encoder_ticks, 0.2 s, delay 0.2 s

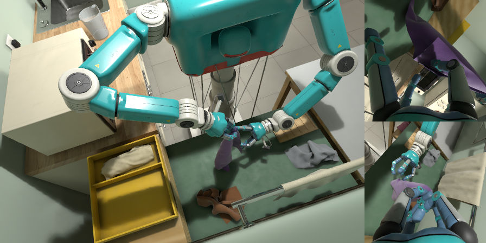R joints 84 67 -98 127 84 -23 79, 378 -103 1066, 13 67 -73, 99 -9 10, 0, tips 0 -1 117, -17 0 78, 0 10 123, 11 0 101. L joints 40 25 -87 76 9 25 -67, 338 -61 863, 5 -98 -18, 99 2 16, 34, tips 0 24 123, 96 0 109, 0 -24 123, -96 0 109. Torso joints 574. Base. Camera 670 -264 1773, -48 0 -88, 25 96 -14
2998,2805,938,3492,3007,1789,2952,0,0,-1,117,-17,0,78,0,10,123,11,0,101,2499,2334,1052,2915,2151,2336,1287,34,0,24,123,96,0,109,0,-24,123,-96,0,109,574,0,0,2048

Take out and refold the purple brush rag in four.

2998,2805,938,3492,3007,1789,2951,0,0,4,113,-17,0,79,0,-1,117,14,0,98,2490,2317,1057,2919,2147,2315,1280,34,0,25,123,97,0,108,0,-24,123,-97,0,109,574,0,0,2048
